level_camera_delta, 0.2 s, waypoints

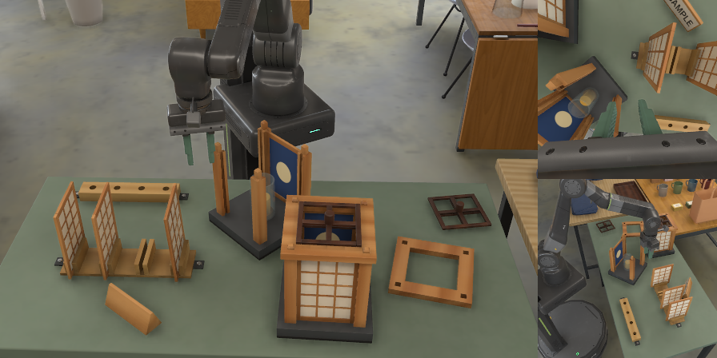R -154 770 1106, 1 100 0, -99 1 -16, 32. Base. Camera 1013, -1 60 80, 100 2 0

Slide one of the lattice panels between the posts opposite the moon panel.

R471518463500513500500 B500500500
